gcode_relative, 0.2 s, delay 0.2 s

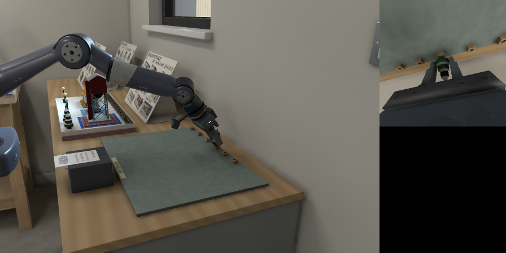R 807 -220 44, 56 0 -83, -1 100 0, 32. Base. Camera 303 -1121 452, 39 86 -33, 91 -40 1

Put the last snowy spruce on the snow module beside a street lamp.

G91 G1 X-12.4 Y32.5 Z26.5 A0.0 B0.0 C0.0 S26.5
